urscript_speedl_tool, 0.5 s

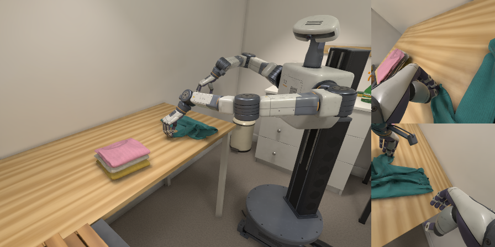R 123 400 1264, 0 100 0, -100 0 0, 44, tips 15 17 124, 21 76 126, 4 77 125, -12 77 122, -28 78 109. L -79 519 986, 0 100 0, 96 0 27, 0, tips 14 -40 125, 21 -51 126, 4 -50 125, -13 -47 121, -28 -49 109. Base. Camera 1315, 0 42 91, 100 -1 0

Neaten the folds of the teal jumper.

speedl(in_tool([0.000, 0.000, 0.000, 0.00, 0.00, 0.00]), a=5) # right
rq_move(138) # right
set_thumb([0.000, 0.000, 0.000]) # right
set_index([0.000, 0.000, 0.000]) # right
set_middle([0.000, 0.000, 0.000]) # right
set_ring([0.000, 0.000, 0.000]) # right
set_little([0.000, 0.000, 0.000]) # right
speedl(in_tool([0.000, 0.002, -0.022, -0.03, 0.00, -0.02]), a=5) # left
rq_move(255) # left
set_thumb([0.000, 0.000, 0.000]) # left
set_index([0.000, 0.002, -0.002]) # left
set_middle([0.000, 0.000, 0.000]) # left
set_ring([0.000, 0.000, 0.000]) # left
set_little([0.000, 0.000, 0.000]) # left
set_base([0.000, 0.000, 0.000])
